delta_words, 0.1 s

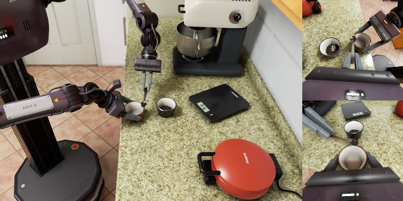R -54 727 729, 75 62 23, 30 0 -96, 83. L -8 681 814, -8 70 -71, -99 -1 11, 11. Camera 762, 1 68 74, 100 -2 0

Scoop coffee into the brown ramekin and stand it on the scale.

R right 0 tipaway 0 close 13 L left 23 up 4 near 2 tipaway 3 ccw 1 tipleft 2 close 11
